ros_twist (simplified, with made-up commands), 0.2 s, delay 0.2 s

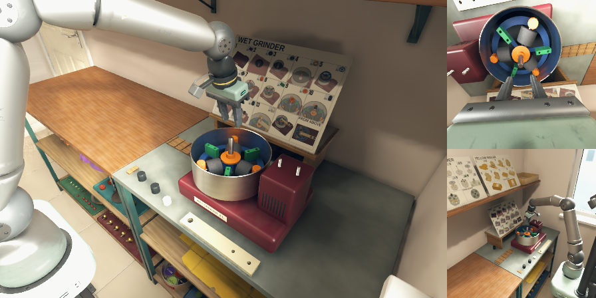R 564 -177 1124, 23 -3 -97, 6 100 -2, 38. Base. Camera 64 -556 1494, 62 50 -60, 63 -78 0

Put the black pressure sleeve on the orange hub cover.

twist: {linear: {x: 0.073, y: 0.186, z: -0.068}, angular: {x: -0.09, y: -0.22, z: -0.62}}
gripper: {position: 0.038}
cmd_vel: {linear: {x: 0.000, y: 0.000}, angular: {z: 0.00}}
